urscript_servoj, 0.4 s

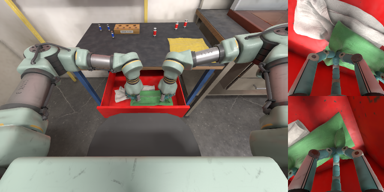R joints 101 30 -113 119 -116 84 33, 425 -124 700, 1 0 -100, -87 -50 -1, 3, tips 0 -9 144, 7 5 143, -8 6 143. L joints 88 22 -97 113 -127 100 31, 425 44 699, 1 0 -100, 87 -50 1, 0, tips 0 7 144, 10 -6 144, -5 -3 143. Torso joints 160. Base. Head 0 55. Camera 106 -9 1185, 56 1 -83, 0 -100 -1
servoj([1.7574, 0.5238, -1.9719, 2.0689, -2.0182, 1.4626, 0.5766]) # right
rq_move(250) # right
set_thumb([0.000, -0.009, 0.144]) # right
set_index([0.007, 0.005, 0.143]) # right
set_middle([-0.008, 0.006, 0.143]) # right
servoj([1.5414, 0.3882, -1.6911, 1.9797, -2.2088, 1.7505, 0.5377]) # left
rq_move(255) # left
set_thumb([0.000, 0.007, 0.144]) # left
set_index([0.010, -0.006, 0.144]) # left
set_middle([-0.005, -0.003, 0.143]) # left
set_torso([0.160])
set_base([0.000, 0.000, 0.0000])
set_head([-0.0016, 0.9609])

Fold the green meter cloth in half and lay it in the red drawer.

servoj([1.7556, 0.5191, -1.9742, 2.0713, -2.0141, 1.4687, 0.5780]) # right
rq_move(255) # right
set_thumb([0.000, 0.002, 0.139]) # right
set_index([-0.004, -0.002, 0.135]) # right
set_middle([0.004, -0.002, 0.135]) # right
servoj([1.5361, 0.3885, -1.6911, 1.9835, -2.2054, 1.7515, 0.5399]) # left
set_thumb([0.000, -0.004, 0.138]) # left
set_index([-0.003, 0.001, 0.136]) # left
set_middle([0.007, 0.004, 0.135]) # left
set_base([0.000, 0.000, -0.0003])
